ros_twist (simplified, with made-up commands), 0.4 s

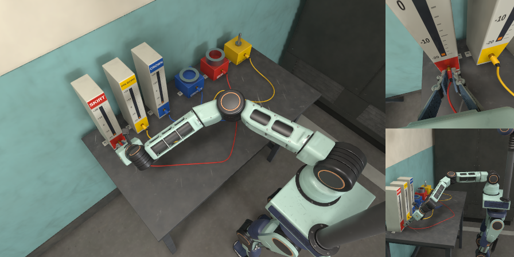R 687 390 65, 73 0 -69, 0 -100 0, 13. Base. Camera 83 503 1054, 40 -34 -85, -66 -75 -1

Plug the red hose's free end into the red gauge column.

twist: {linear: {x: 0.053, y: -0.012, z: 0.003}, angular: {x: 0.00, y: -0.05, z: -0.02}}
gripper: {position: 0.000}
cmd_vel: {linear: {x: -0.001, y: 0.000}, angular: {z: 0.001}}
